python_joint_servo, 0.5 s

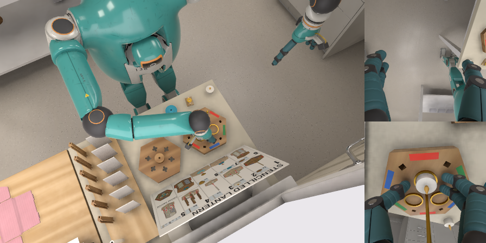R joints 94 27 -80 78 -84 77 40, 464 45 890, -9 12 -99, -87 -49 2, 52, tips 0 -35 145, 12 35 146, -12 33 147. L joints 90 96 -63 97 -74 102 -65, 416 433 1107, 0 0 -100, 0 -100 0, 126, tips 0 75 145, 12 -74 147, -12 -74 147. Torso joints 476. Base. Camera 733 -149 1885, -33 15 -93, 47 88 -3
right.servo_j([1.643, 0.464, -1.399, 1.356, -1.465, 1.341, 0.692])
right.gripper.move(0.052)
right.move_thumb(0.000, -0.035, 0.145)
right.move_index(0.012, 0.035, 0.146)
right.move_middle(-0.012, 0.033, 0.147)
left.servo_j([1.575, 1.671, -1.097, 1.694, -1.285, 1.772, -1.133])
left.gripper.move(0.126)
left.move_thumb(0.000, 0.075, 0.145)
left.move_index(0.012, -0.074, 0.147)
left.move_middle(-0.012, -0.074, 0.147)
torso.move(0.476)
base.move(0.000, 0.000, 0.000)

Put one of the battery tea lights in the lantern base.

right.servo_j([1.682, 0.514, -1.369, 1.413, -1.428, 1.387, 0.694])
right.move_thumb(0.000, -0.034, 0.145)
right.move_index(0.012, 0.035, 0.147)
left.servo_j([1.575, 1.672, -1.097, 1.696, -1.285, 1.772, -1.131])
